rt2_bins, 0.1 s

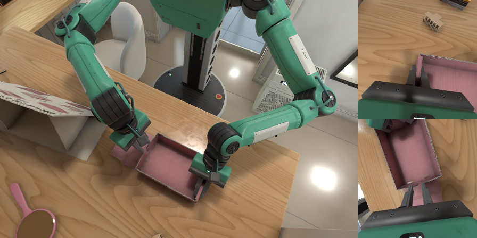R 657 135 85, -2 27 -96, 99 -13 -5, 23. L 692 358 27, 62 4 -78, 3 -100 -3, 10. Base. Camera 806 335 707, -41 -21 -89, -48 88 2

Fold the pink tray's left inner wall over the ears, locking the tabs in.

0 128 124 129 129 126 114 214 128 129 128 128 128 128 238 128 128 128
